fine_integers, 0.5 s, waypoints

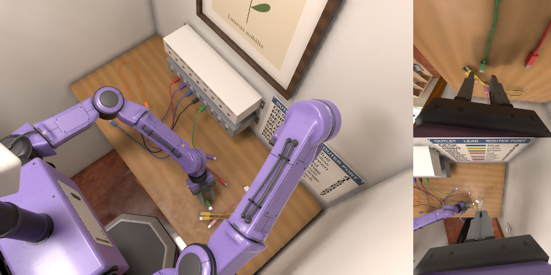R 595 -235 544, 4 1 -100, 19 -98 0, 4. L 460 -112 62, -8 -49 -87, 99 -17 0, 34. Base. Camera 290 -302 1220, 26 31 -91, 78 -63 1
59471,-23467,54358,-31231,-3007,-615,363,45973,-11202,6164,21054,17764,-5596,3447,0,0,0

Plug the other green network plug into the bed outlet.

59462,-23430,54383,-31233,-3007,-611,0,45899,-11690,1651,21014,17871,-5463,3447,-5,-1,0
